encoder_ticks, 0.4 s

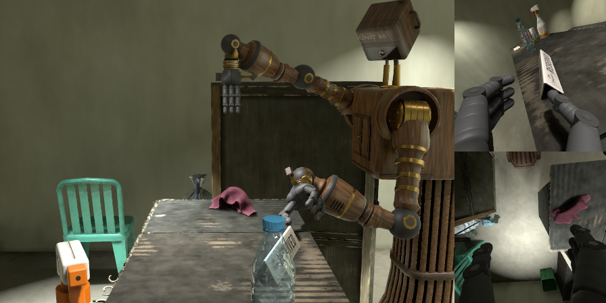R joints 109 -23 8 8 -115 -64, 665 39 1307, 0 0 -100, 0 100 0, 126, tips 0 -75 145, 23 74 147, 0 74 147, -23 74 147. L joints 5 24 115 -53 -95 121, 487 558 1051, 19 96 -20, 82 -27 -51, 56, tips 0 39 145, 23 -35 147, 0 -35 147, -23 -35 147. Torso joints 775. Camera 697 1698 1413, -1 -99 -16, -100 1 -1
3284,1784,2143,2139,735,1315,126,0,-75,145,23,74,147,0,74,147,-23,74,147,2106,2318,3357,1448,963,3428,56,0,39,145,23,-35,147,0,-35,147,-23,-35,147,775

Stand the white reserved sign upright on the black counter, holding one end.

3288,1785,2135,2141,740,1314,126,0,-75,145,23,74,147,0,74,147,-23,74,147,2135,2302,3405,1354,980,3368,61,0,40,145,23,-38,147,0,-38,147,-23,-38,147,775
